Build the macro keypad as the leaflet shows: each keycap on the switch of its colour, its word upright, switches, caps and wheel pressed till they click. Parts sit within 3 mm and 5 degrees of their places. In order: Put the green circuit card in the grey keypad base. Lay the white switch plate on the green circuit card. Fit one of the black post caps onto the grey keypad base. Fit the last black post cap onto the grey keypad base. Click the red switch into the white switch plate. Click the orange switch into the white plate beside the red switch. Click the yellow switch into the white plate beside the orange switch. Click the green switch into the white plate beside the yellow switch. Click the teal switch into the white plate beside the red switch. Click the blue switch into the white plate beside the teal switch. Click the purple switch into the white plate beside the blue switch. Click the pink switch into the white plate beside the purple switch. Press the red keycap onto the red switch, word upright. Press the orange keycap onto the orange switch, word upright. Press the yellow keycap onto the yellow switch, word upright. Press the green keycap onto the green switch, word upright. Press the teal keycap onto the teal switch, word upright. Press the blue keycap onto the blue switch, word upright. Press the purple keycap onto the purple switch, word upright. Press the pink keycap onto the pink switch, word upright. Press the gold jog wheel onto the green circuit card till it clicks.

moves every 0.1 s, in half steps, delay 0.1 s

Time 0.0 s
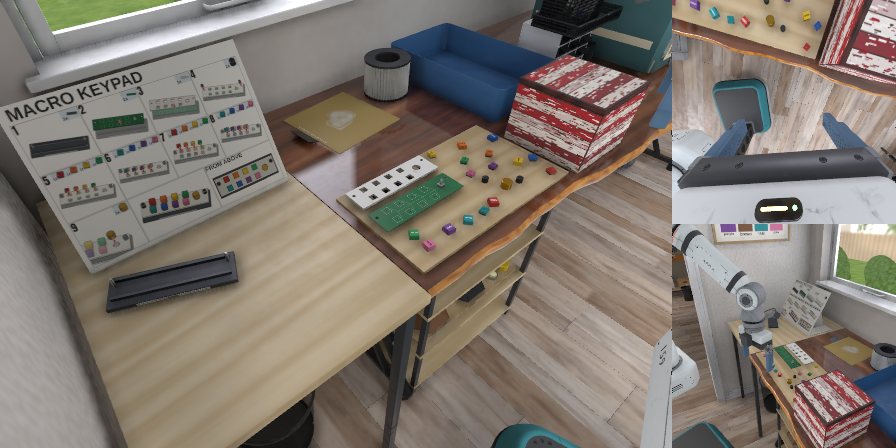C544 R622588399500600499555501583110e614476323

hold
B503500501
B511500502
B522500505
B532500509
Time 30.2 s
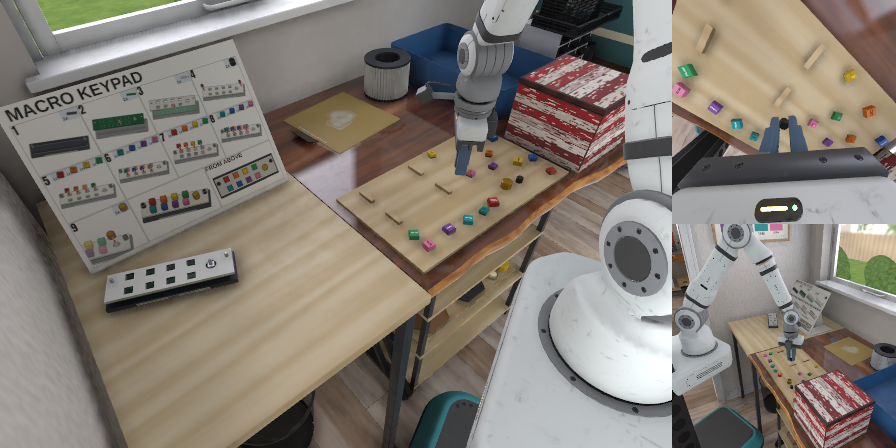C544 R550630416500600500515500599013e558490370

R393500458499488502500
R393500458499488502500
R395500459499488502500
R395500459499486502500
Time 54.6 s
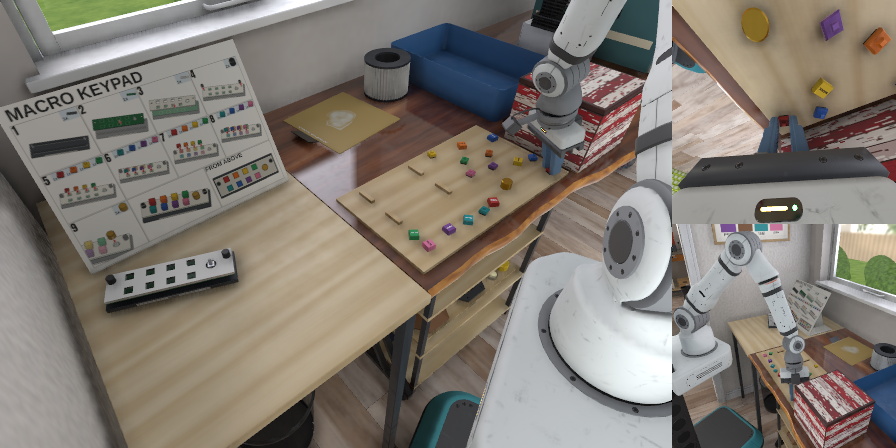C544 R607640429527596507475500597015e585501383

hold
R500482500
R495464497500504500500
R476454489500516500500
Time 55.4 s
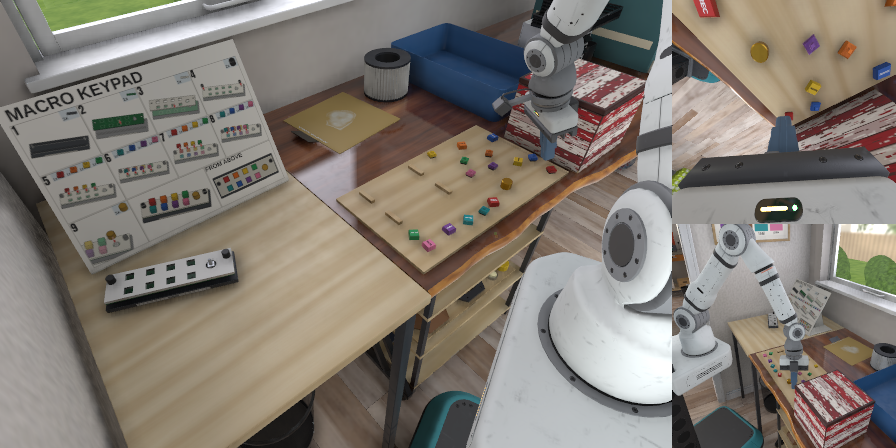C544 R601630427528596504489500599000e580494377

hold
R510496503
R520494509500500500526
R532500513500502500500
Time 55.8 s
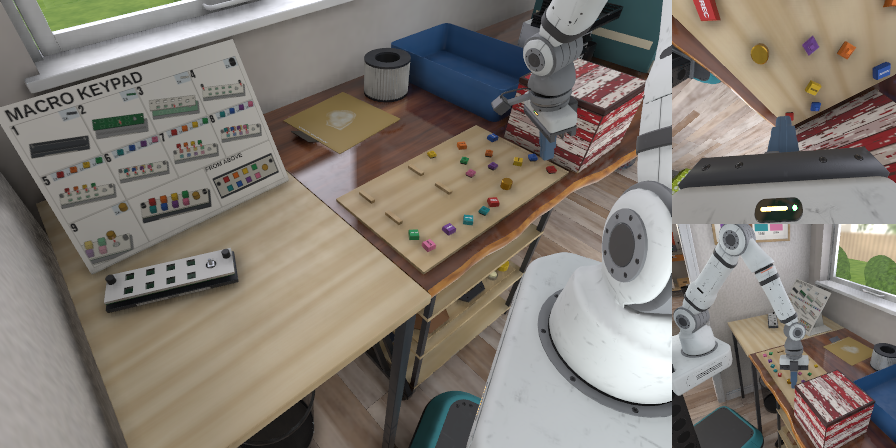C544 R602630428527596503489500599000e581494377

R535512515500506500500
R528524511500506500500
R515528506500504500500
R505522503
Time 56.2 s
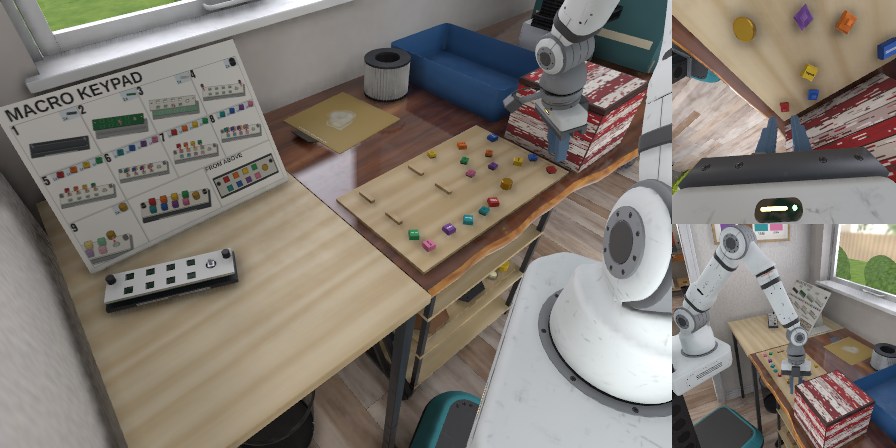C544 R608633430527596502492500600026e584498380

R502514501
R500508500
hold
hold
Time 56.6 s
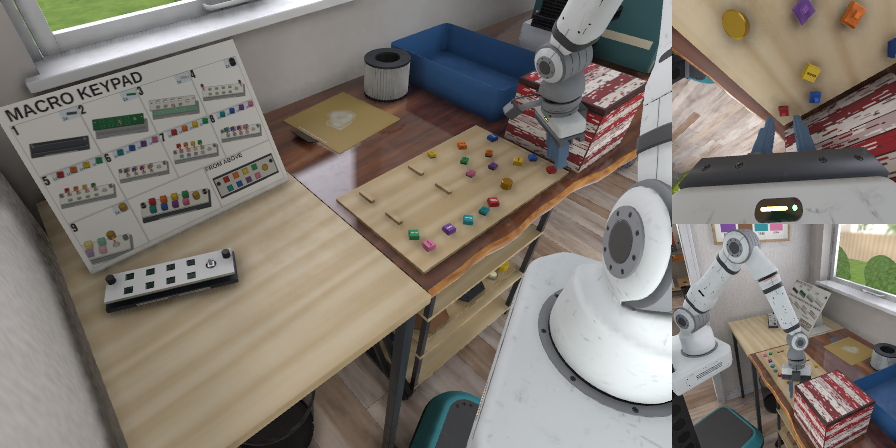C544 R609636430527596502492500600026e585499382

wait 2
R500508500
R500514500
R500518500
R500516500500498500500
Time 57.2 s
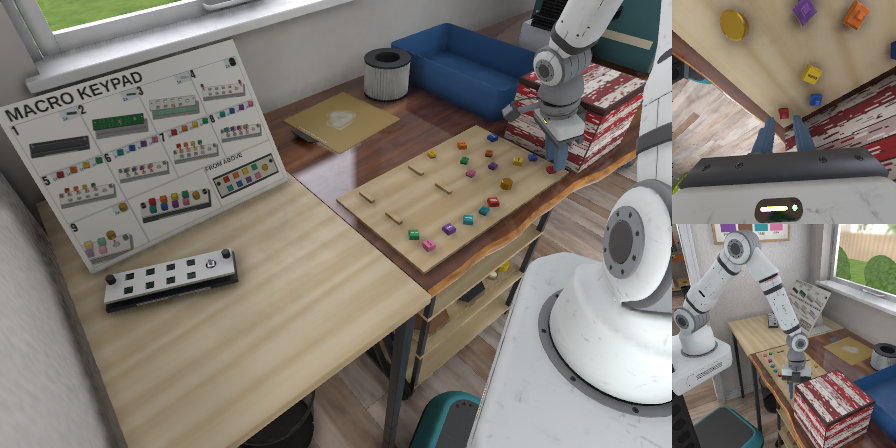C544 R609638430527596502492500600026e585501383

R500512500
R500508500
hold
hold
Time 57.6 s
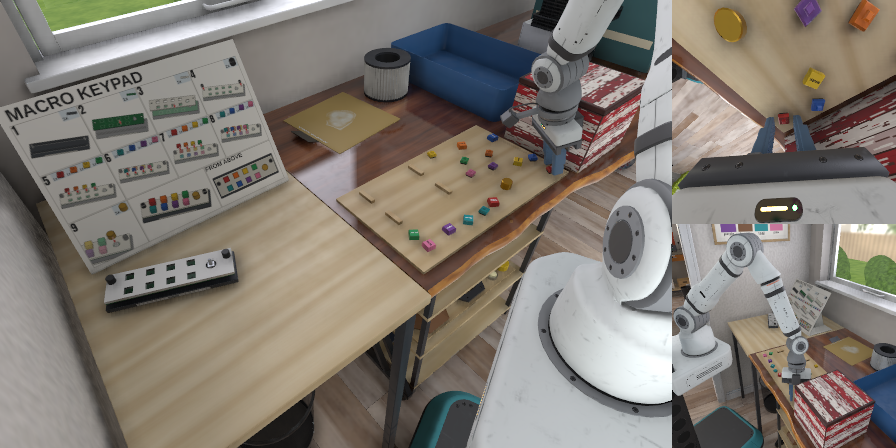C544 R609641430527596502492500600026e585502384

hold
R500500500500500500474
hold
hold
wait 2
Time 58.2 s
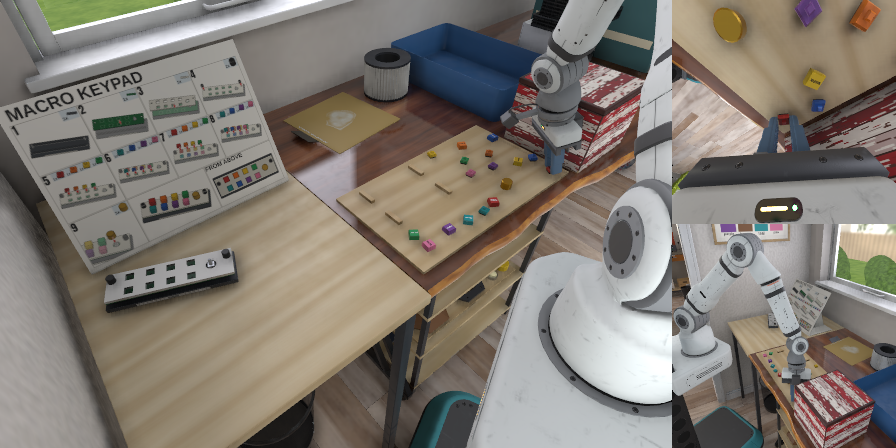C544 R609641430527596502492500600015e585502384

hold
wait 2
R500482500
R495464497500502500500
R473450490500514500500
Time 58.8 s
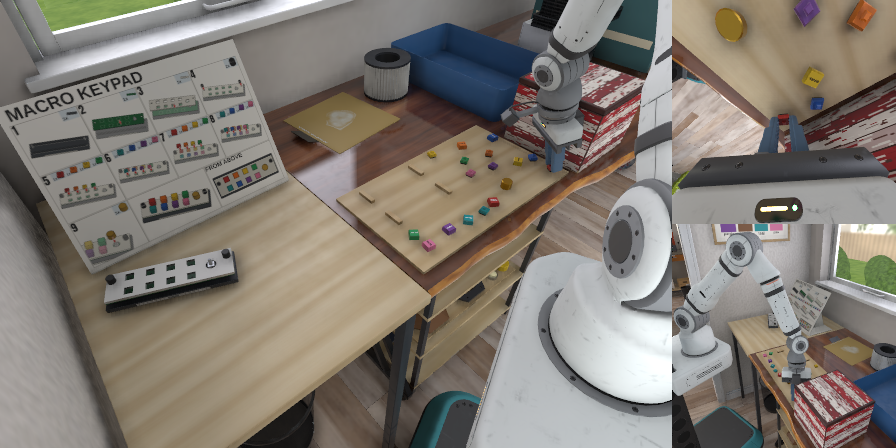C544 R608637430527596502492500600014e585499382

R449450481500528500500
R426464473500536500500
R412484468500538500500
R407496466499540502500
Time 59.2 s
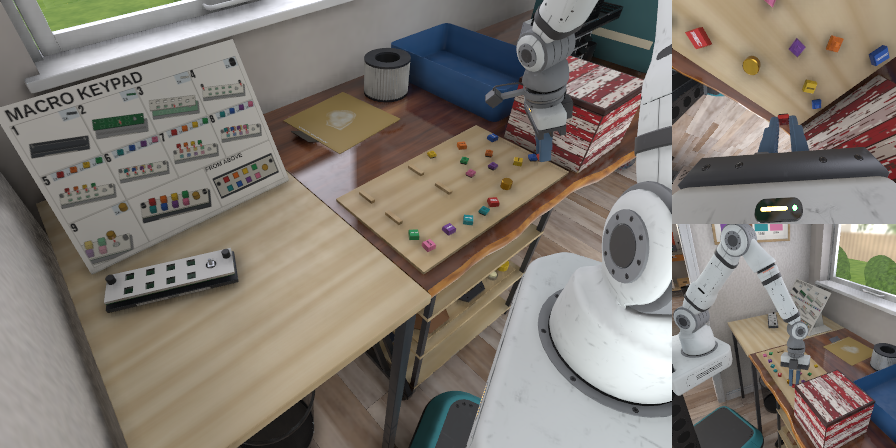C544 R595629425528596497515499599014e576494377

R403500465499540502500
R403500465499540502500
R403502465499540502500
R402502467499542502500
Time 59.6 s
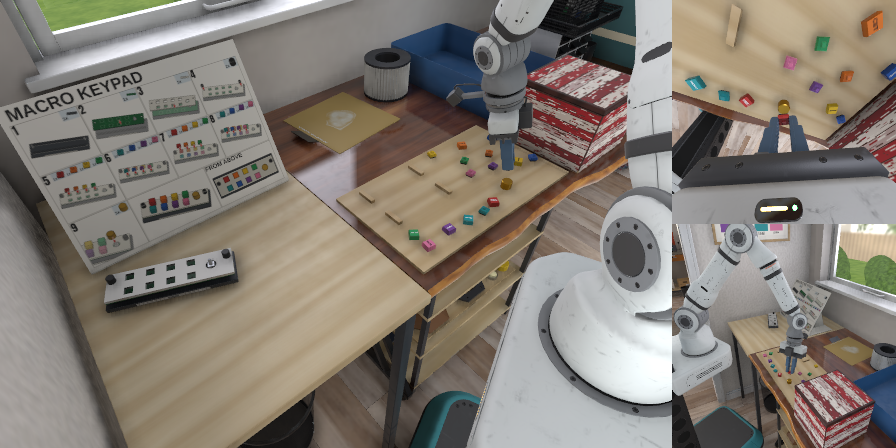C544 R574629418526596489543499590014e565493376

R402500467499540502500
R403500465499540502500
R403500465499540502500
R402500467499540502500
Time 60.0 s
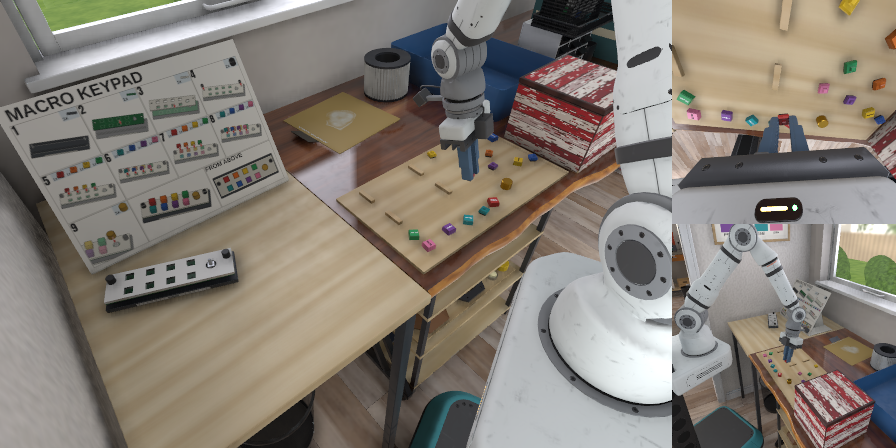C544 R554629411522596482567499574014e555493374

R401500469500542504500
R402502467500542504500
R402502467499540502500
R401500469499540502500
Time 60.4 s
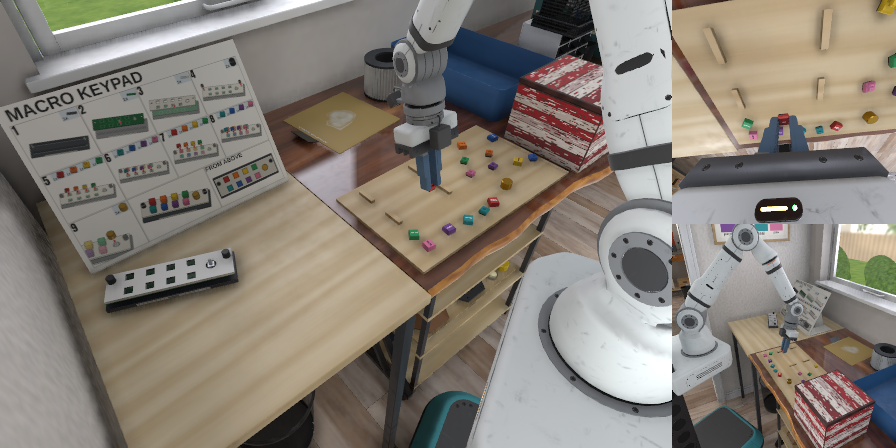C544 R534629404515596477586499551014e546494371

R401500469499540502500
R402500467499540502500
R401500469499540502500
R401500469501542503500
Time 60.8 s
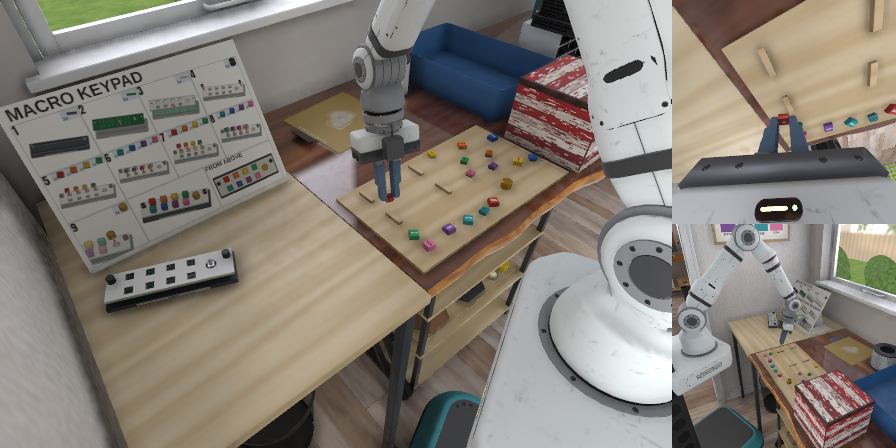C544 R513629397508596473597499525014e537495368

R401500469501542503500
R400500471501540503500
R400500471499540502500
R400500471499540502500
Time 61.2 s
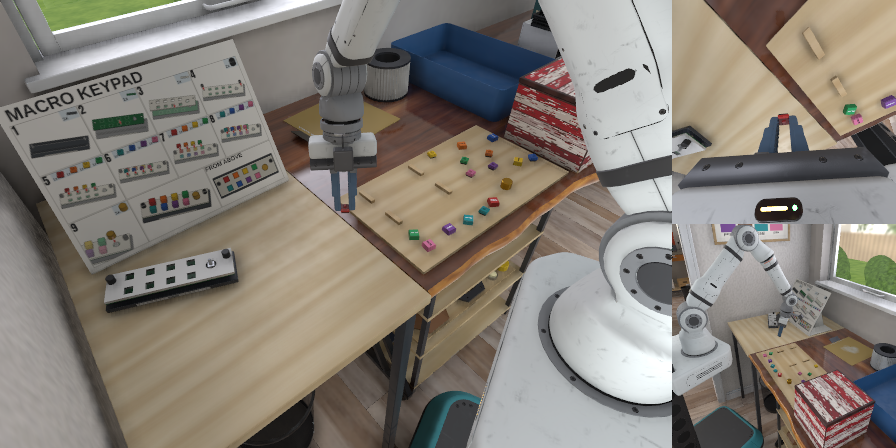C544 R493629390500596473600499495014e529497364

R401500469499540502500
R400500471501540503500
R400500471501540503500
R400500471499542502500
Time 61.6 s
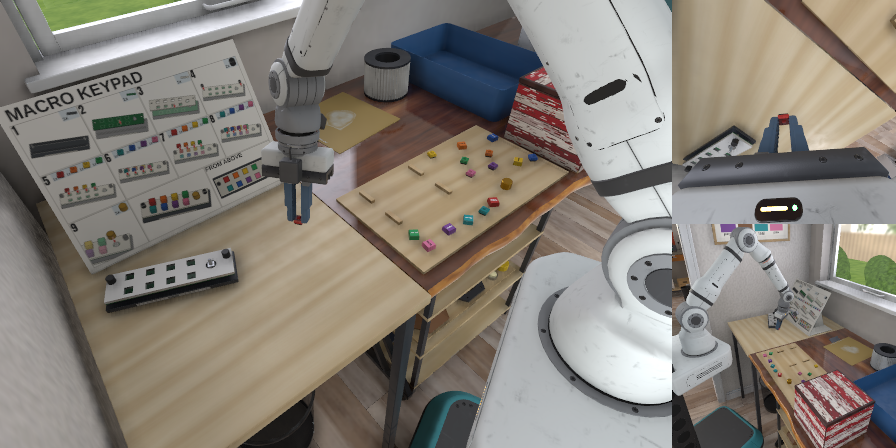C544 R472629383492596474594499467014e520500359

R402500472499542502500
R402500472501540503500
R402498472501540503500
R400498471499540502500
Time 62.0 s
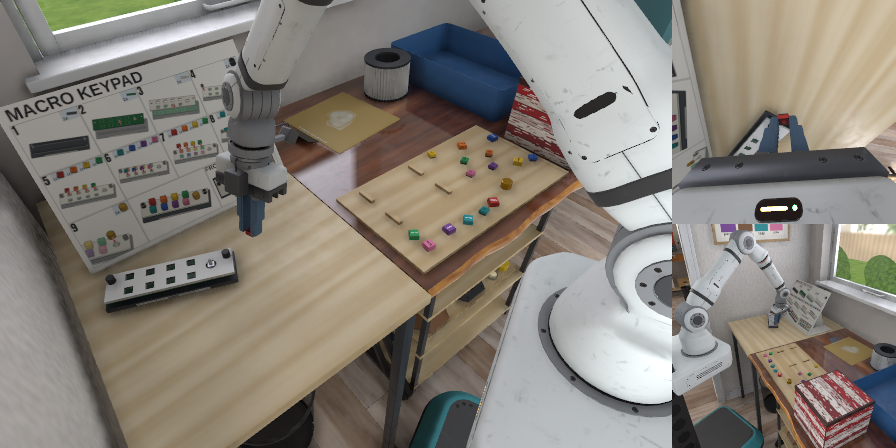C544 R451629377484596478580499441014e512503354

R402500472499540502500
R402500472501540503500
R404498471501540503500
R404498471499540502500
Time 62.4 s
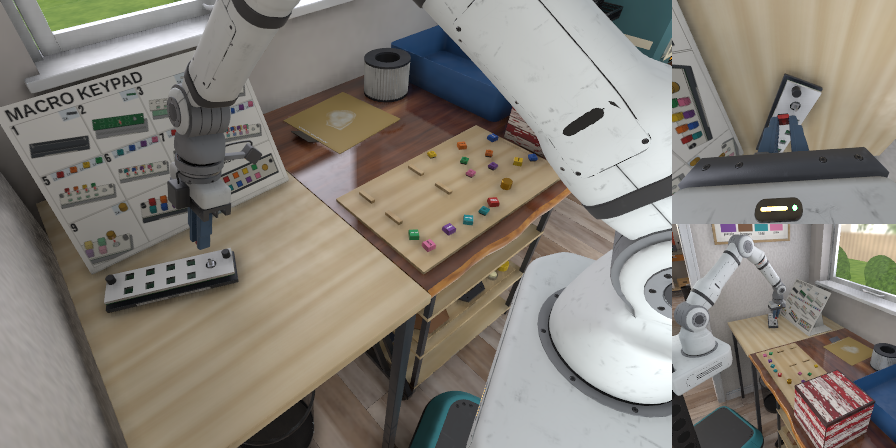C544 R431630371478596484560500420014e504508349

R404500471499540502500
R408502473499538502500
R416504475500534500500
R432510479500528500500
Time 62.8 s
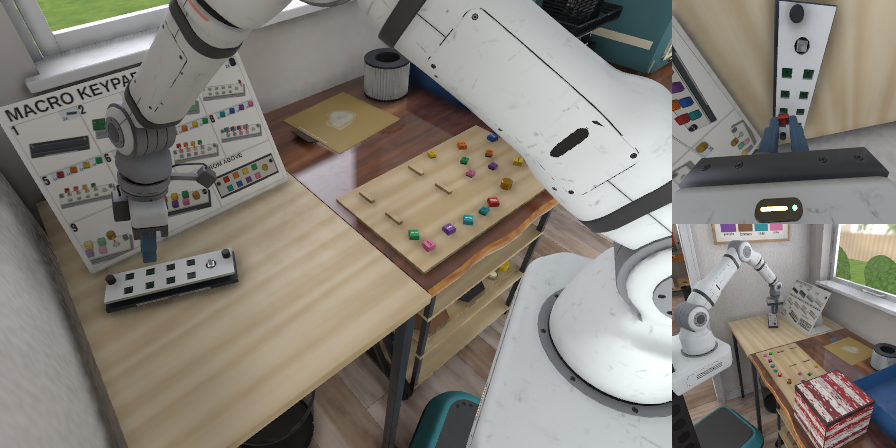C544 R412630365475596490536499407014e495516344

R450514484501520503500
R471516491501512503500
R488516498
hold
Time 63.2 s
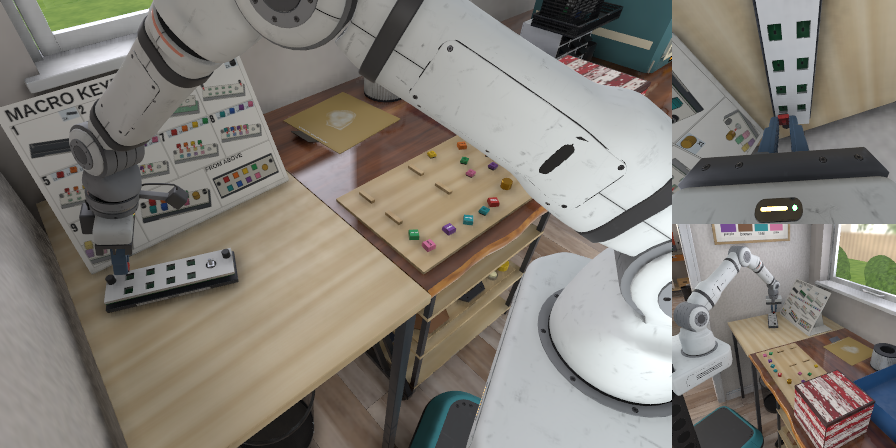C544 R404634363473596493527500404014e491521342

R500504500
hold
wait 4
R502506501
R504514502
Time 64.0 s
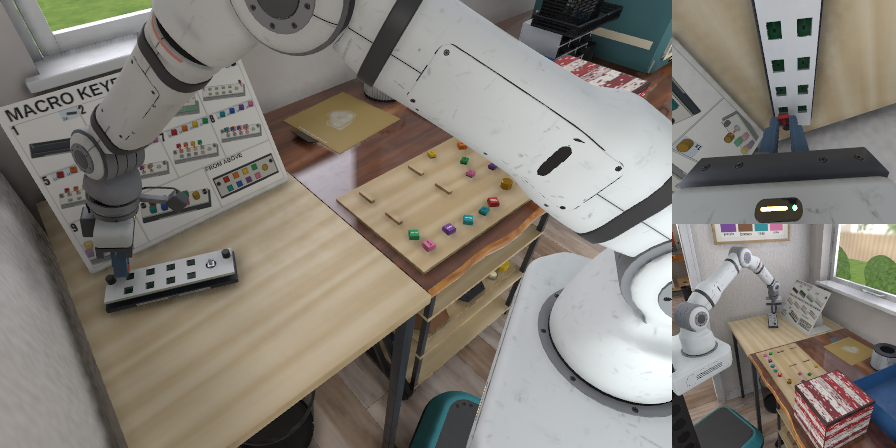C544 R404634363473596493527500404014e491522342

R504516502
R502512501
R500508500
R500510500
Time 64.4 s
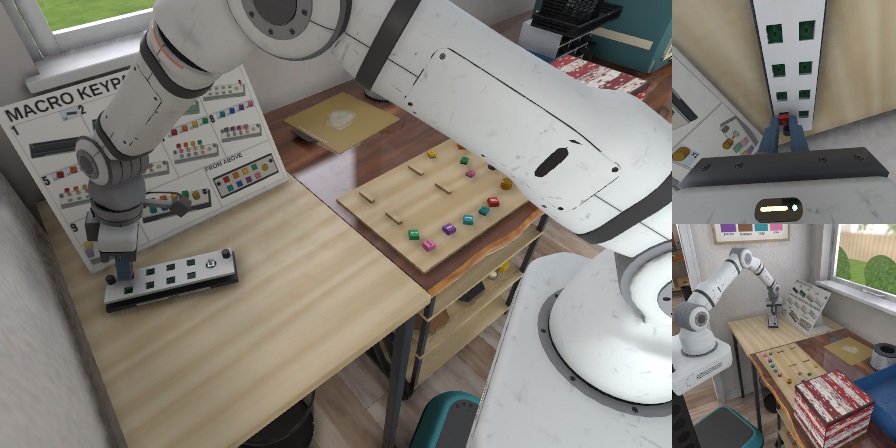C544 R405637363473596493527500404014e490523342

R500512500
R501516498
R501524498
R501528498
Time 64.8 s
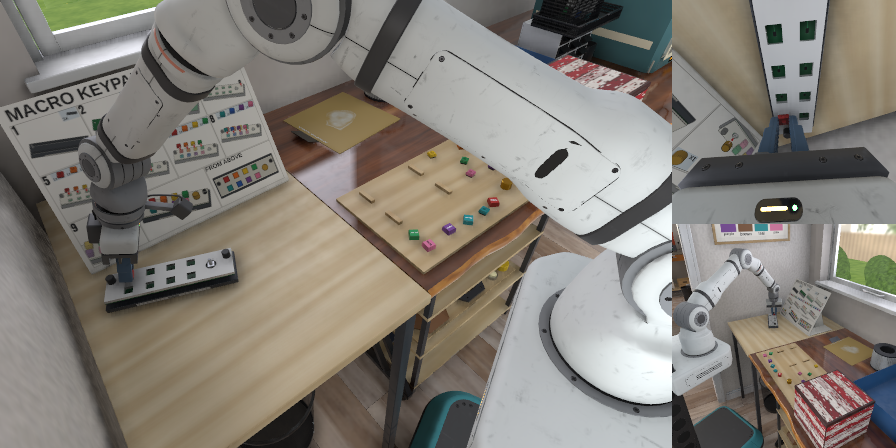C544 R405638363472596493527500404014e490524342

R500528500
hold
hold
R501512498
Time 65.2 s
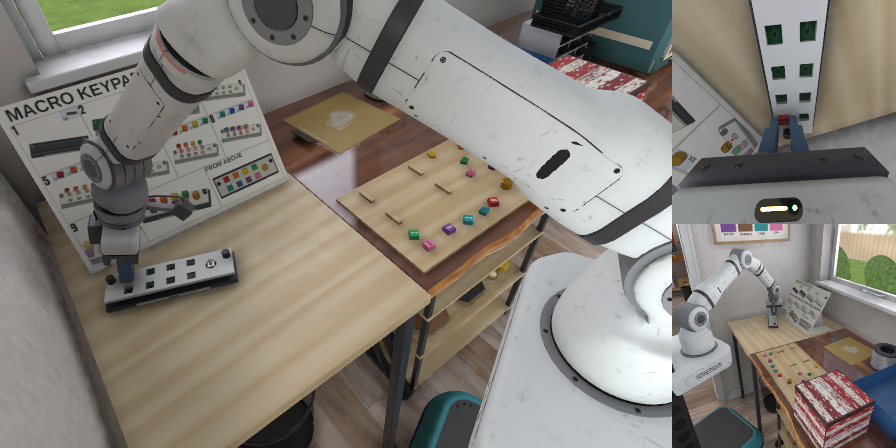C544 R405638363472596493527500404014e490524342

R501498498
R501494498
hold
hold
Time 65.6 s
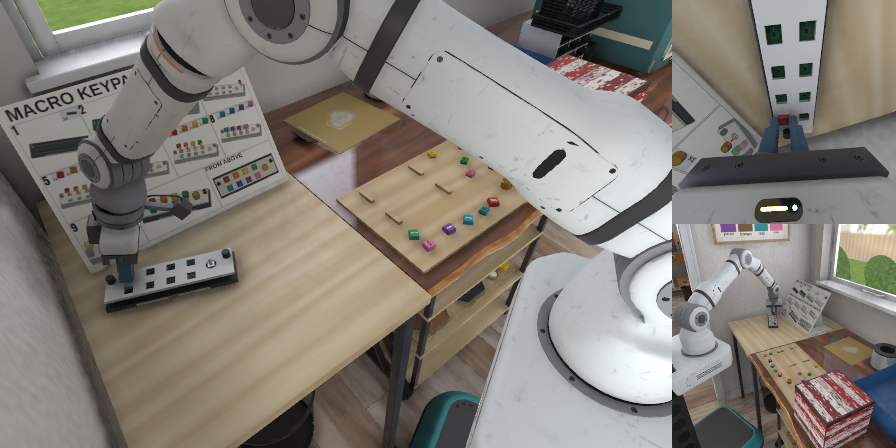C544 R405638363473596493527500404014e490523342

hold
R500494500500500500510
R500494500500500500506
hold
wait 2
